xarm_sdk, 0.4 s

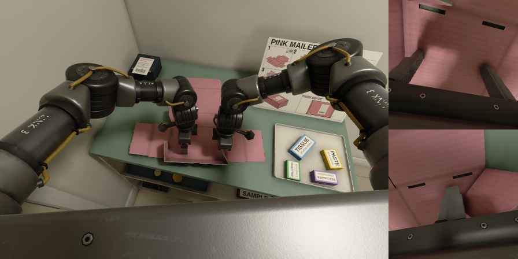R 429 -135 29, 0 0 -100, -99 12 0, 0. L 468 8 15, 0 0 -100, 99 -12 0, 100. Base. Camera 112 -2 728, 50 -3 -87, -6 -100 0
right.set_servo_cartesian([429.5, -134.8, 28.8, -179.9, -0.1, -96.6])
right.set_gripper_position(0)
left.set_servo_cartesian([468.3, 7.7, 14.7, 180.0, -0.1, 83.2])
left.set_gripper_position(772)
base.move(0.0, 0.0, 0.0)

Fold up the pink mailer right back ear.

right.set_servo_cartesian([472.4, -218.9, 40.5, -181.1, 0.1, -102.2])
right.set_gripper_position(334)
left.set_servo_cartesian([468.3, 7.7, -2.3, 179.8, -0.1, 83.2])
left.set_gripper_position(773)
base.move(-0.1, 0.0, 0.0)
